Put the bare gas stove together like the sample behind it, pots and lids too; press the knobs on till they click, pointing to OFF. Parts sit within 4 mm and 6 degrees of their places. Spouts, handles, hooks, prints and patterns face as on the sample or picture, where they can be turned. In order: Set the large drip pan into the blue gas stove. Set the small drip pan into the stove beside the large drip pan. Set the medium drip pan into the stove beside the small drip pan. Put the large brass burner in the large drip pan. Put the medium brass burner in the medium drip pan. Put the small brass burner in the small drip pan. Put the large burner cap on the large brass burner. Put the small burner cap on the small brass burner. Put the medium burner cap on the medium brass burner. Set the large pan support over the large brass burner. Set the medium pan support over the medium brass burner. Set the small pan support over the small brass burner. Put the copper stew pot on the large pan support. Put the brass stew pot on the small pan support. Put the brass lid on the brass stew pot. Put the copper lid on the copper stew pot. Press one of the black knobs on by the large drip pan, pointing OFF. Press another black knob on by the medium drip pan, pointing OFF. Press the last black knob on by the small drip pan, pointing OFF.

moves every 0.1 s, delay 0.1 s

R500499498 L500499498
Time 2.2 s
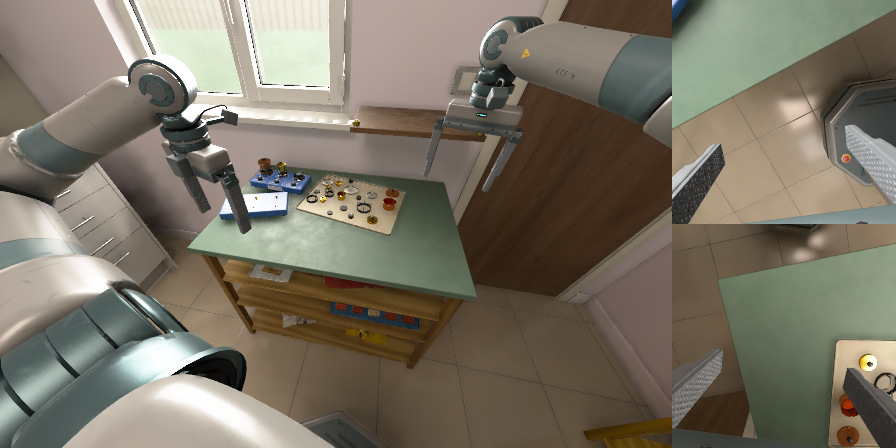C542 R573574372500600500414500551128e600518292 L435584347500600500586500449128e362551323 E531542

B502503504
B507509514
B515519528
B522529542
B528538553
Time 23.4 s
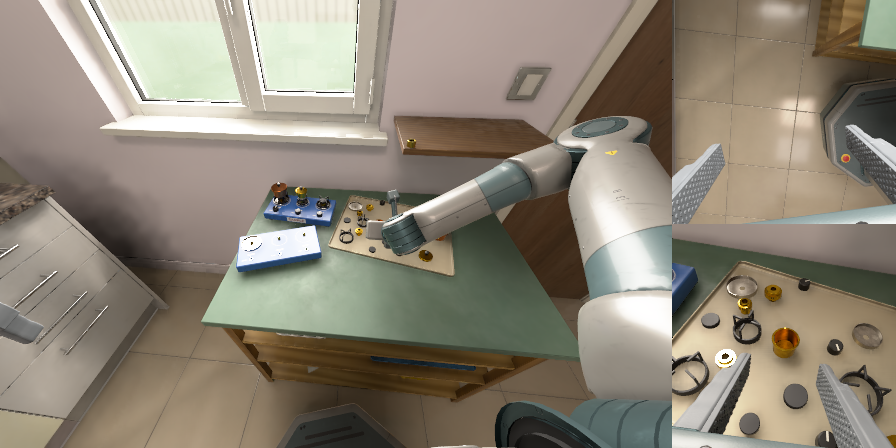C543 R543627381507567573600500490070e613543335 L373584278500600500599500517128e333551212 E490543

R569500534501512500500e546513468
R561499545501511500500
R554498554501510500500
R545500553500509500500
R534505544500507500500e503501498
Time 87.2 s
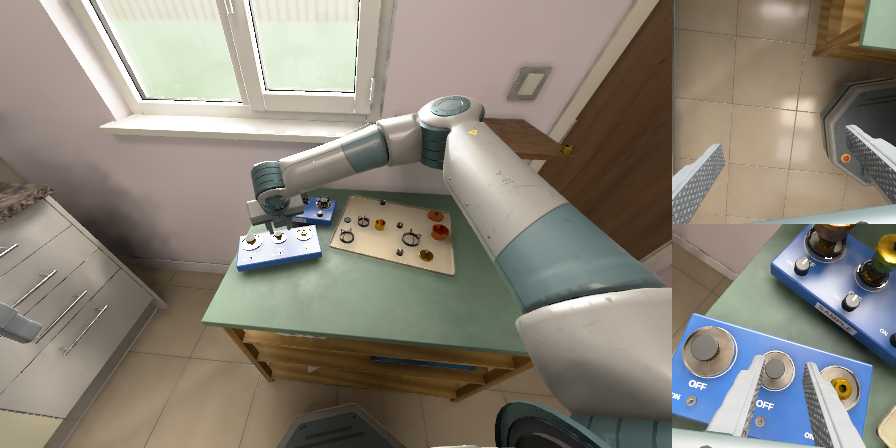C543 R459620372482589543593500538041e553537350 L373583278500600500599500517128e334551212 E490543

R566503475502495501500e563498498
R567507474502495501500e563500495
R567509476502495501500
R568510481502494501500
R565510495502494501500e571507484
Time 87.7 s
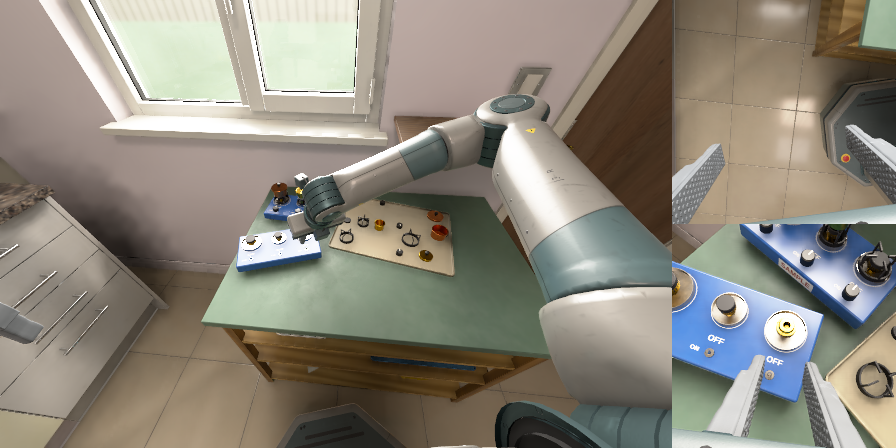C543 R487623363477587544589500545041e579537348 L373584278500600500599500517128e333551212 E490543

R558509516502493501500
R547507537502493501500
R534505554502494501500e542503485
R525504563502494501500e528501489
R520503568503494501500e517501493
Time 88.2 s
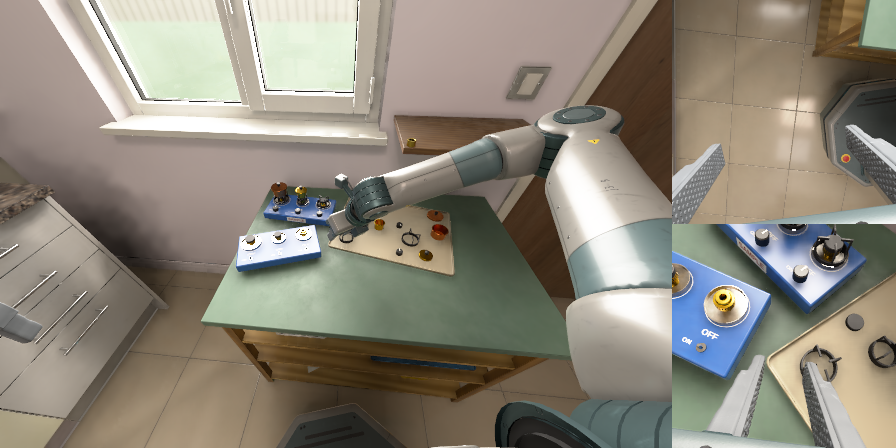C543 R501626377472585544585501552041e600539341 L373583278500600500599500517128e333551212 E490543

R518503569503495501500e510501496
R517502569503495502500e503503499
R514505561503496502500
R512509548502496501500
R508510532
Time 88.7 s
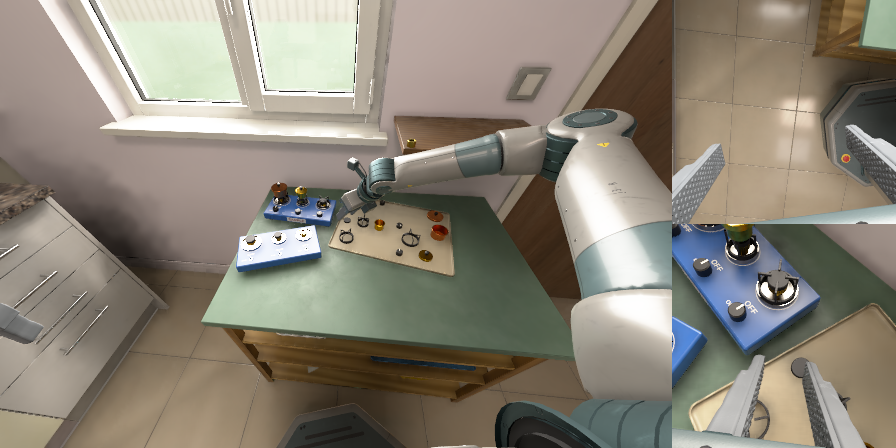C543 R507628401468584544582501558041e602541341 L373584278500600500599500517128e333552212 E490543

hold
hold
hold
hold
hold
R500509500501500501495
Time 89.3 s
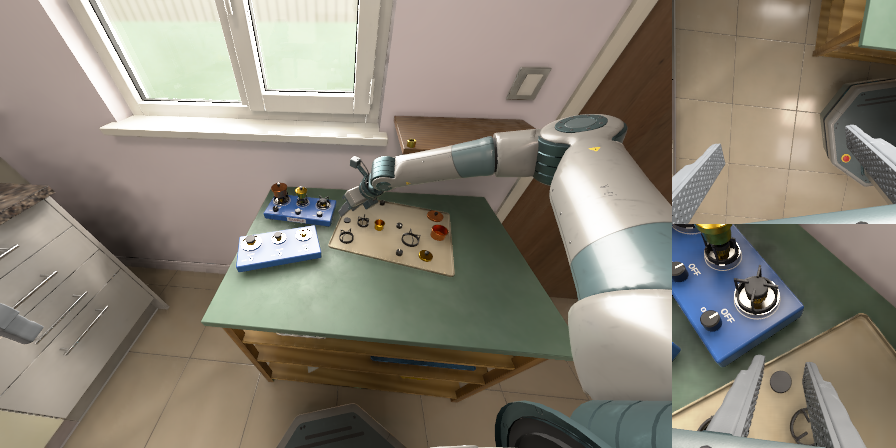C543 R508630406468583545581500559041e601542341 L373584278500600500599500517128e333552212 E490543

R500519500
R500526500
R501525500500500500500
R501518499
hold
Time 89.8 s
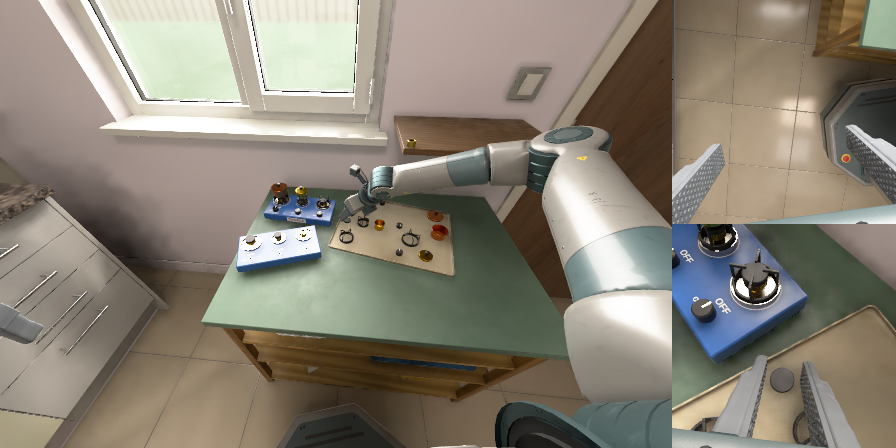C543 R508638406467583545581500559036e601548342 L373584278500600500599500517128e333552212 E490543

hold
R501500499
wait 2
R501499499500500500464
Re497497501
hold
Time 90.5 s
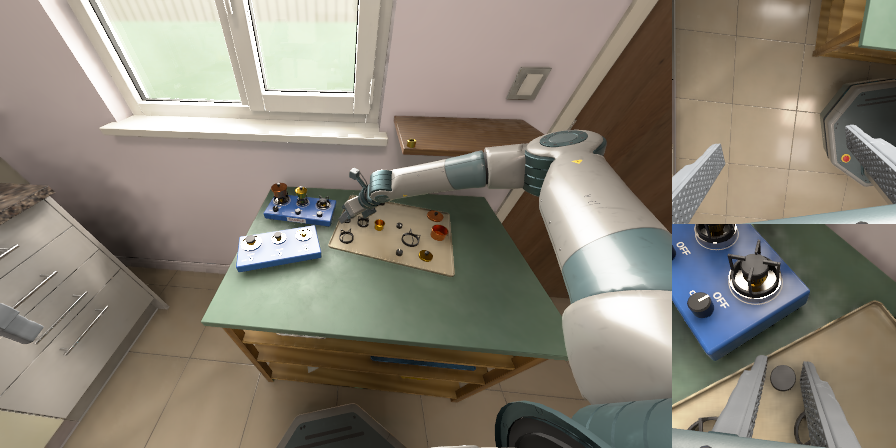C543 R508639406467583545581500559026e600548342 L373584278500600500599500517128e333552212 E490543

hold
R500495497
R500488494
R498478485
R495469472
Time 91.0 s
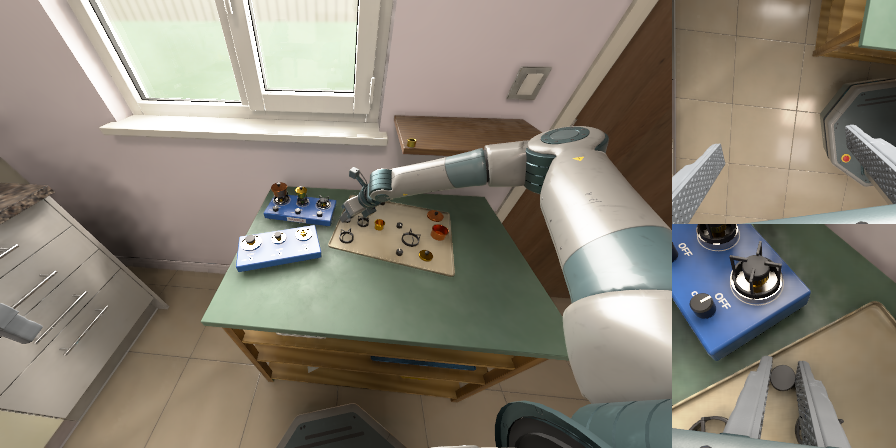C543 R508637405467583545581500559026e601546342 L373583278500600500599500517128e333551212 E490543

R490464461e507478495
R485462453
R477465452
R466470455
R455478463e464488513
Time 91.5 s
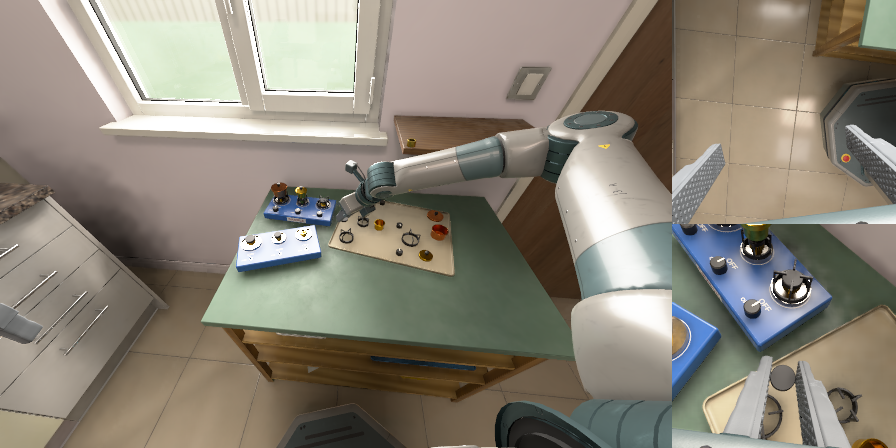C543 R502624390467583545581500559026e601539341 L373583278500600500599500517128e333551212 E490543

R445486472e452490517
R440493480e442496519
R437498485e439501518
R444503489e444506515
R457508492e456510511
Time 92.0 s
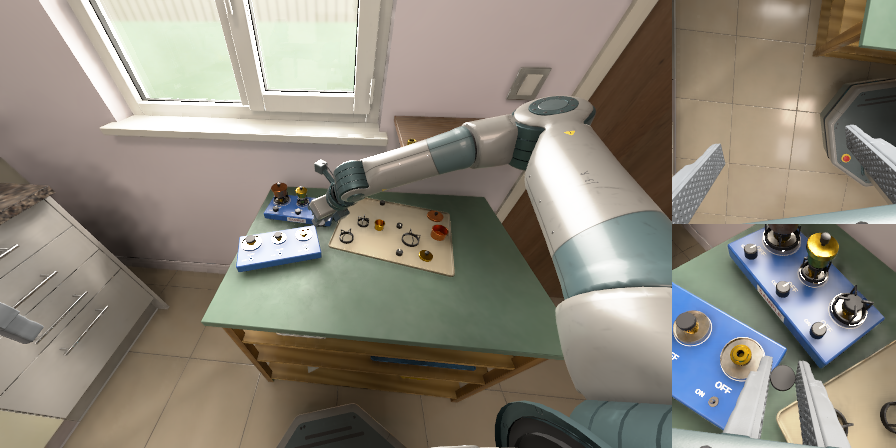C543 R481620381468583545581500559026e581537347 L373584278500600500599500517128e333551212 E490543

R472509495e471510507
Re484506503
hold
hold
R500499499
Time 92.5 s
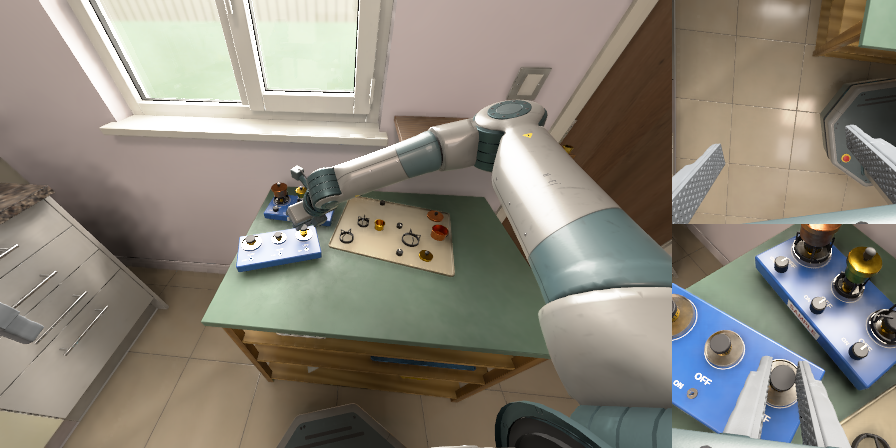C543 R471623379467583545581500559026e574538349 L373583278500600500599500517128e333551212 E490543

hold
hold
R501501499
R501504499
R501507499
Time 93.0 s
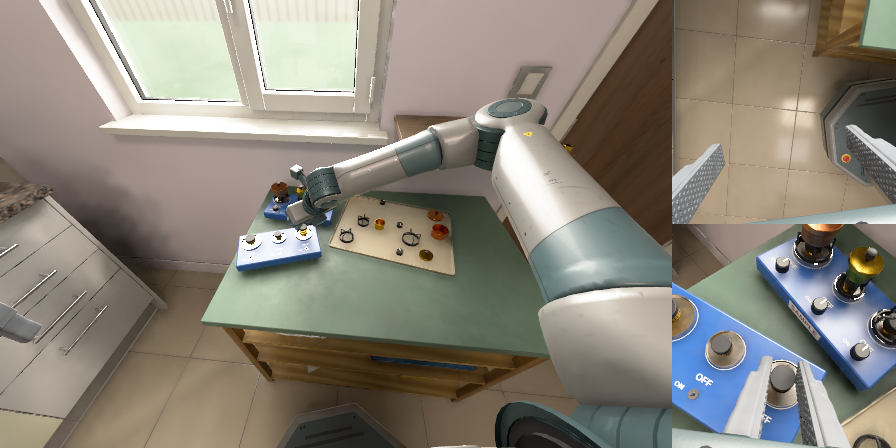C543 R471623379467583545581500559026e574538349 L373583278500600500599500517128e333551212 E490543

R501510499
R501508499
hold
hold
hold
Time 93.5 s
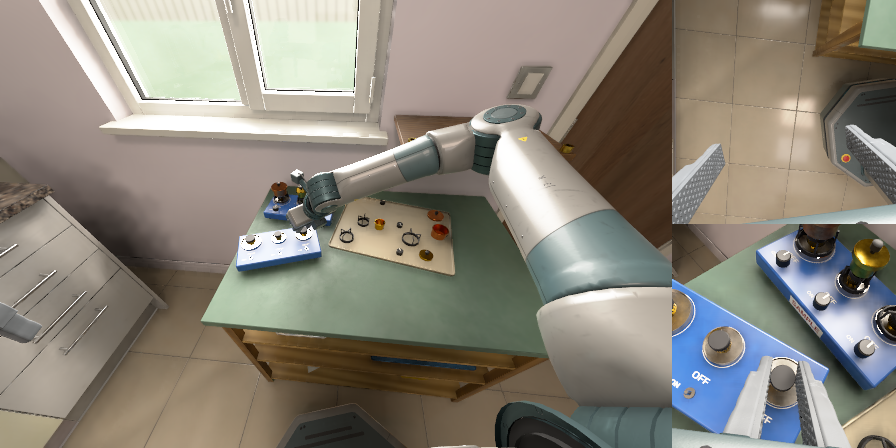C543 R471626379467583545581500559026e573541349 L373583278500600500599500517128e333551212 E490543

hold
R501500499500500500540
hold
hold
hold
R502497499
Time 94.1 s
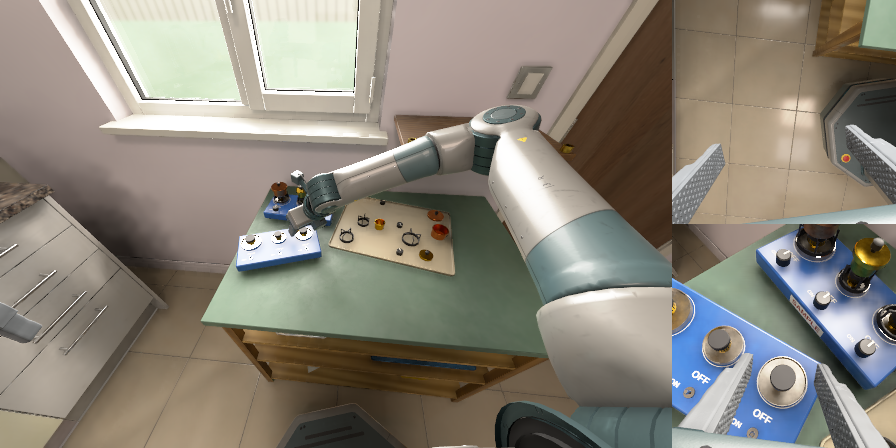C543 R471626379467583545581500559066e573541349 L373583278500600500599500517128e333551212 E490543

R505488499
R512480500
R530478501e528485493
R550483501500501500500e549486488
R567493500e562493483
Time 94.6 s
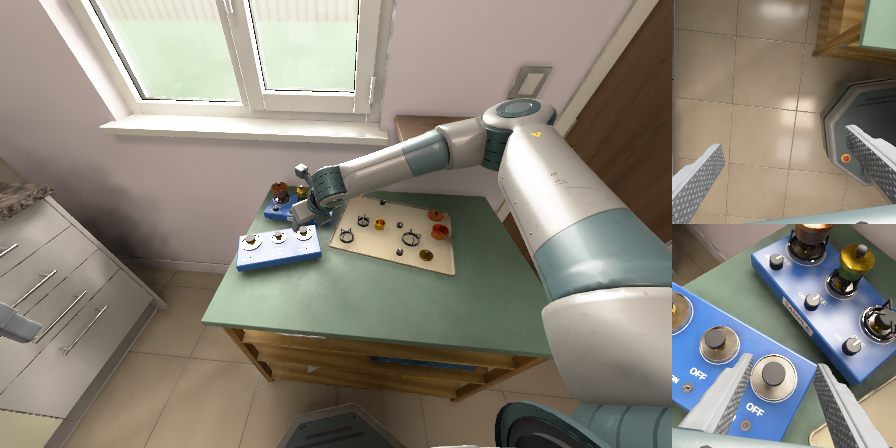C543 R478621379468583545581500559066e581537347 L373583278500600500599500517128e334551212 E490543

R575500500500502501500e570498478
R578504501
R578506501
R579506501500501500500e570505465
R579507500e567505461
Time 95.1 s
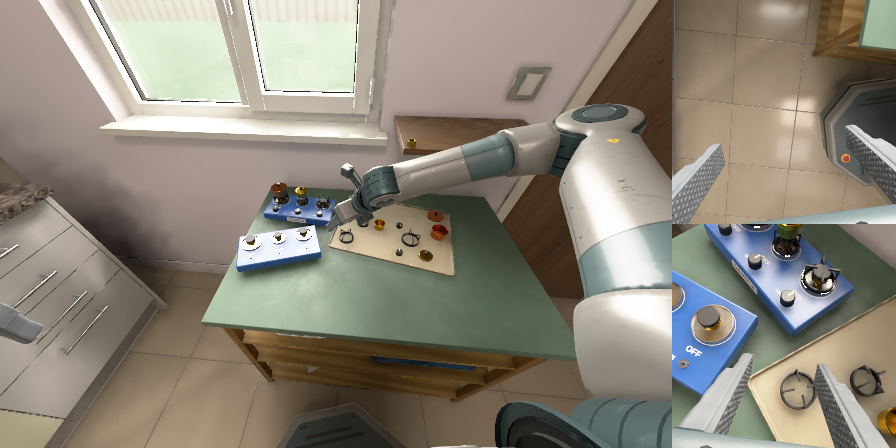C543 R507622380468583546582501557066e609538337 L373584278500600500599500517128e333552212 E490543

R579506500500501499500e564504458
R579507500500502499500e561506455
R578507500e557507453
R578507500e554507450
R578507501500501500500e549508449
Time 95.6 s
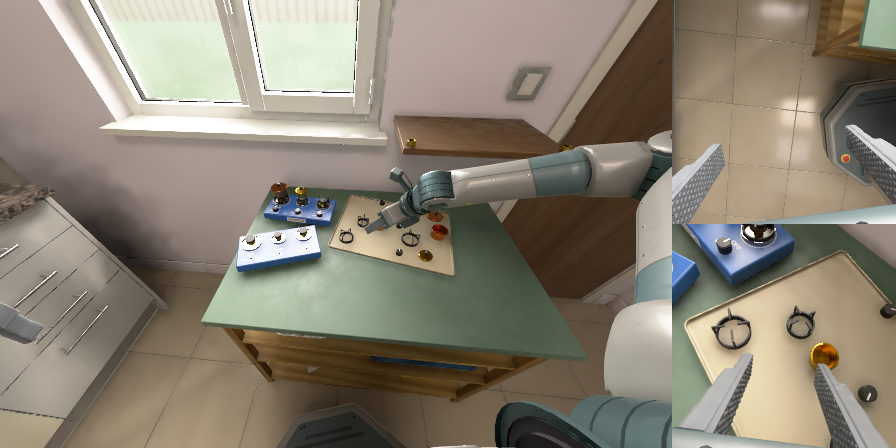C543 R537625381469583546583500556066e633541320 L373584278500600500599500517128e333552212 E490543

R575508501500501500500
R563512500
R547514500500501500500e524518469
R528512500e515515481
hold
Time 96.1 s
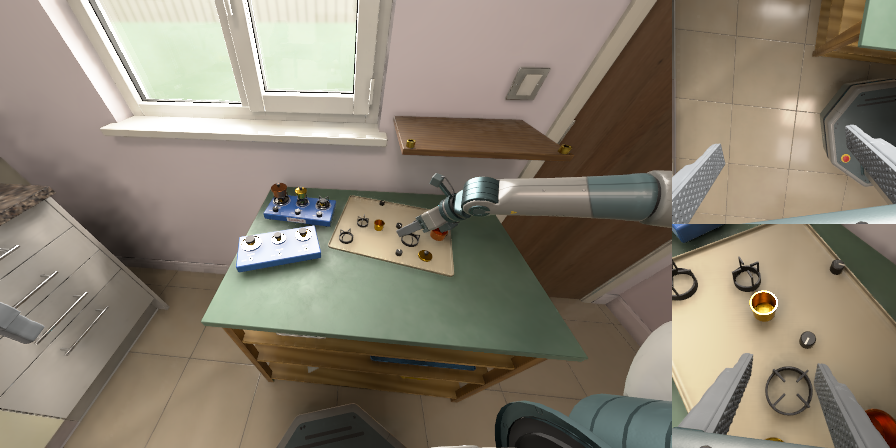C543 R560629382469583546583500555066e646546304 L373584278500600500599500517128e333551212 E490543

R505502499
hold
hold
hold
R500507499
R499515499
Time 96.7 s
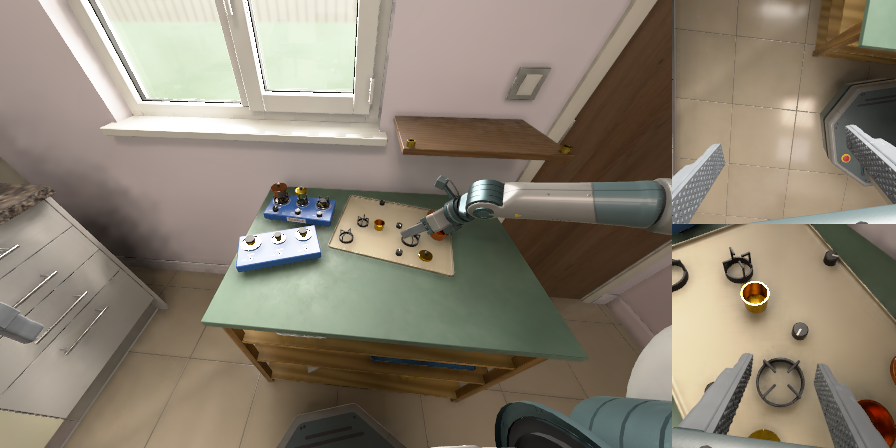C543 R561630381469583547584500555066e647547303 L373584278500600500599500517128e333551212 E490543

R499520499
R500520499
R500514499
hold
hold
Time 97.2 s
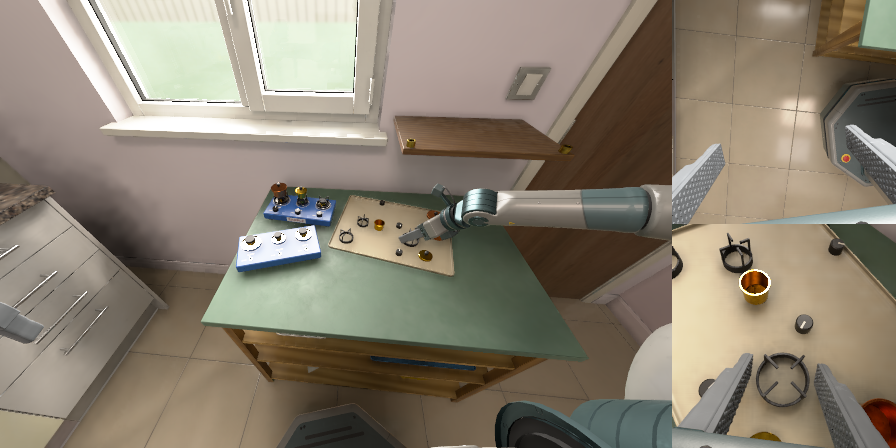C543 R561637381469583547584500555066e646550304 L373584278500600500599500517128e333551212 E490543

hold
hold
R501499500500500500460
R501499500500500500460
R501499499500500500460
R500499499500500500490
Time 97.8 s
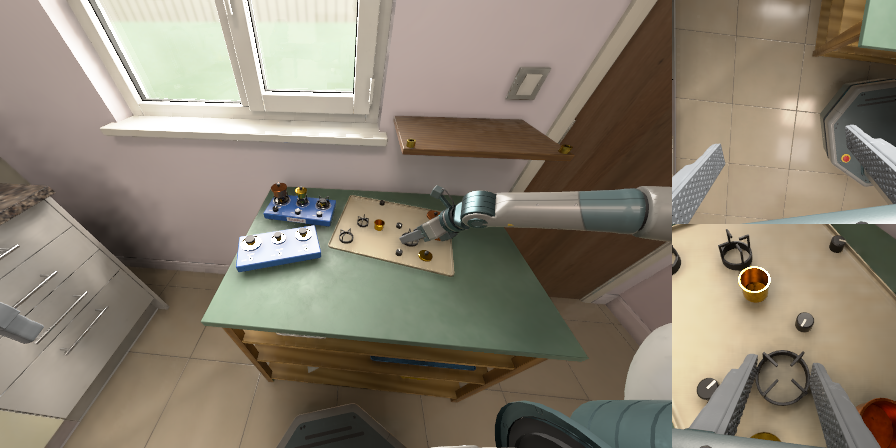C543 R561637381469583547584500555056e646550304 L373584278500600500599500517128e333551212 E490543

R500493499500500500490
R500482499500500500490
R493468499500501500500e500487500
R480456498500502500500e492481509
R463456496500504500500e481479523
R446466494500506500500e469482538
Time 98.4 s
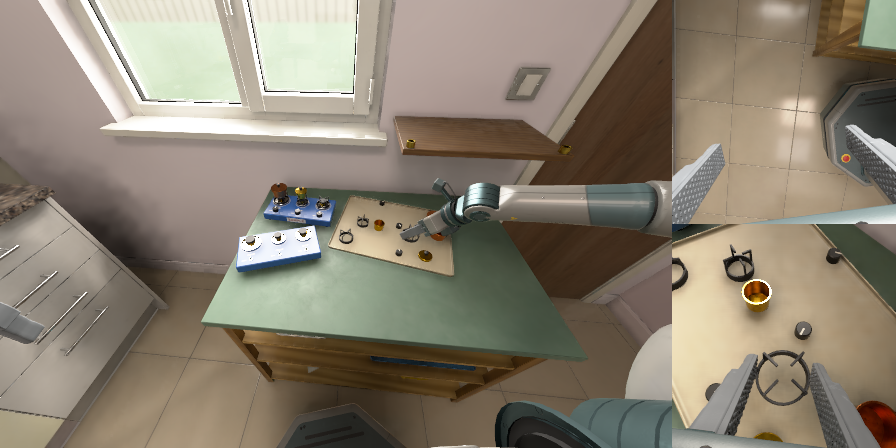C543 R558628381470583547584500554056e645545306 L373584278500600500599500517128e333552212 E490543

R434478494500507500500e457485550
R427488493500508500500e447491557
R424494493500508500500e440494559
R423495492501508501500e434496557
R423496492501507501500e428497554
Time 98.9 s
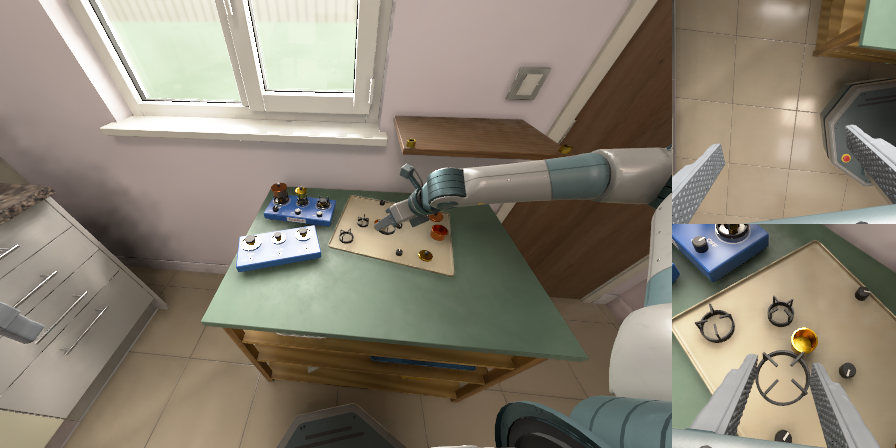C543 R532621379475583549589500545056e625541326 L373584278500600500599500517128e333551212 E490543

R423496492501507501500e423498550
R424497492500508501500e417499546
R424497492500508500500e415500541
R424496492500508500500e413501535
R424496492500508500500e411500528
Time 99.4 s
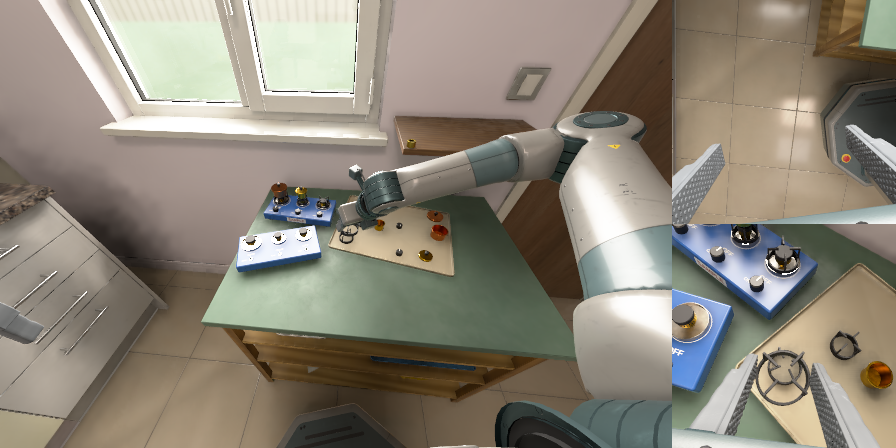C543 R503620376480583552593500536056e594540344 L373584278500600500599500517128e333552212 E490543

R424496492501508501500e412502522
R425496492501508501500e413503516
R425496492501508501500e411503510
R425496492500508501500e413504505
R424496492500508500500e412503499
